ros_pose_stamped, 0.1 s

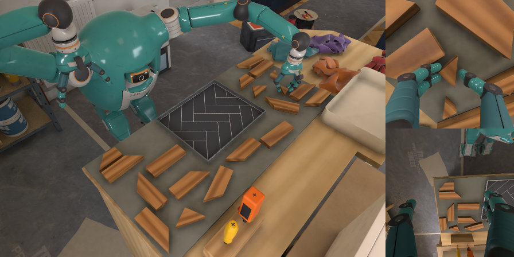R 314 -307 305, 0 0 -100, 0 100 0, 126, tips 0 -75 146, 12 74 147, -12 74 147. L 607 446 37, 1 0 -100, -58 -82 0, 32, tips 0 25 146, 12 -24 147, -12 -24 147. Base. Camera 963 -525 841, -45 47 -76, 71 70 1
right_pose: {position: {x: 0.3142, y: -0.3074, z: 0.3054}, orientation: {x: 0.000, y: 1.000, z: 0.000, w: 0.000}}
right_gripper: {position: 0.1261}
right_thumb: {thumb_x: 0.0000, thumb_y: -0.0749, thumb_z: 0.1456}
right_index: {index_x: 0.0115, index_y: 0.0736, index_z: 0.1467}
right_middle: {middle_x: -0.0115, middle_y: 0.0736, middle_z: 0.1467}
left_pose: {position: {x: 0.6067, y: 0.4461, z: 0.0365}, orientation: {x: -0.953, y: 0.303, z: -0.002, w: 0.001}}
left_gripper: {position: 0.0319}
left_thumb: {thumb_x: 0.0000, thumb_y: 0.0250, thumb_z: 0.1457}
left_index: {index_x: 0.0115, index_y: -0.0240, index_z: 0.1466}
left_middle: {middle_x: -0.0115, middle_y: -0.0240, middle_z: 0.1466}
base: {forward: 0.0000, left: 0.0000, turn_left: 0.000}

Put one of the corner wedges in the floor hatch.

right_pose: {position: {x: 0.3142, y: -0.3073, z: 0.3052}, orientation: {x: 0.000, y: 1.000, z: 0.000, w: 0.000}}
left_pose: {position: {x: 0.6066, y: 0.4461, z: 0.0364}, orientation: {x: -0.953, y: 0.303, z: -0.002, w: 0.001}}
left_gripper: {position: 0.0252}
left_thumb: {thumb_x: 0.0000, thumb_y: 0.0190, thumb_z: 0.1457}
left_index: {index_x: 0.0115, index_y: -0.0190, index_z: 0.1466}
left_middle: {middle_x: -0.0115, middle_y: -0.0190, middle_z: 0.1466}
